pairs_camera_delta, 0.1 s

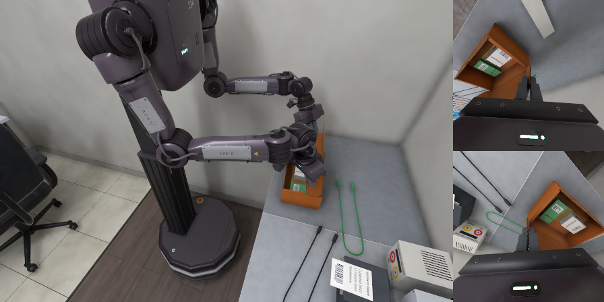R 282 105 750, 37 69 62, -34 -52 78, 2. L 365 -63 936, 37 88 29, 86 -44 26, 6. Base. Camera 753, -5 -75 -66

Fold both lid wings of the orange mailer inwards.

R: position x=-2 y=-7 z=+10 rotation rx=+3.2 ry=+11.9 rz=+9.7 grip=-2 | L: position x=-12 y=+9 z=-4 rotation rx=-8.5 ry=-9.1 rz=-12.1 grip=-3 | base forward=+0 left=+0 turn_left=+0.0
